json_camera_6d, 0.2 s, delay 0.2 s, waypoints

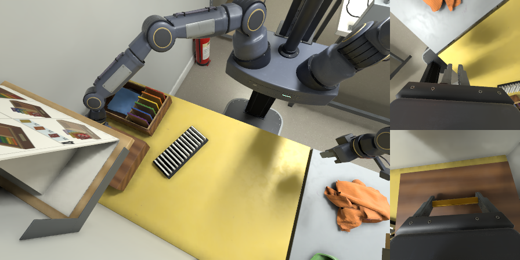R -405 75 755, -24 83 50, -89 -39 23, 100. L 473 84 654, -10 26 96, -92 34 -19, 14. Base. Camera 801, -4 -42 -91
{"right": {"position": [-0.405, 0.075, 0.755], "rotation": [-0.384, 0.388, -0.838, -0.892, -0.392, 0.227], "gripper": 0.100}, "left": {"position": [0.473, 0.084, 0.654], "rotation": [0.380, 0.901, -0.210, -0.920, 0.344, -0.189], "gripper": 0.014}, "base": [0.000, 0.000, 0.000]}

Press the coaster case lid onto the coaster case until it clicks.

{"right": {"position": [-0.404, 0.066, 0.741], "rotation": [-0.381, 0.390, -0.838, -0.891, -0.395, 0.222], "gripper": 0.090}, "left": {"position": [0.473, 0.084, 0.654], "rotation": [0.380, 0.901, -0.208, -0.920, 0.343, -0.190], "gripper": 0.014}, "base": [0.000, 0.001, 0.000]}
